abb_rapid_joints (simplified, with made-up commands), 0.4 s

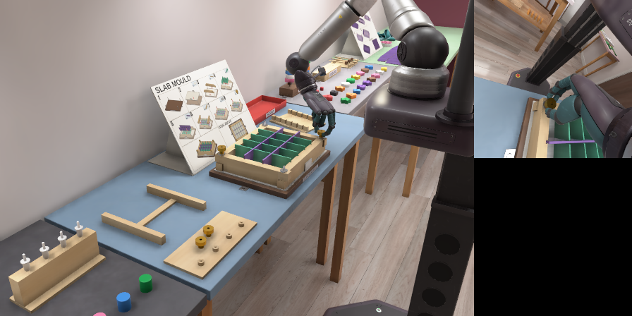R joints 53 66 41 99 140 -73 27, 355 -145 947, 0 0 -100, -95 30 0, 19, tips 13 29 124, 24 62 125, 6 64 125, -10 43 56, -22 42 51. Torso joints 860. Base. Camera -125 1206 1524, 46 -77 -44, -86 -52 1
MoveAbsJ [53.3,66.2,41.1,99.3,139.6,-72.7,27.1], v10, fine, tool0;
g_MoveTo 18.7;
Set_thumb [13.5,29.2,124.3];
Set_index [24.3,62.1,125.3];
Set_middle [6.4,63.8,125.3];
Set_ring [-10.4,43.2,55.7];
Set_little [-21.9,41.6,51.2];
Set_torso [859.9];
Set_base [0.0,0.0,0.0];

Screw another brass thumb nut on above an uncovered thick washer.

MoveAbsJ [53.4,66.2,41.2,99.3,139.7,-72.7,27.1], v10, fine, tool0;
g_MoveTo 33.6;
Set_thumb [14.2,21.4,124.6];
Set_index [24.0,71.3,125.4];
Set_middle [6.4,72.0,125.4];
Set_ring [-10.4,42.2,57.2];
Set_little [-21.9,40.1,53.7];
Set_base [-0.1,-0.1,0.0];
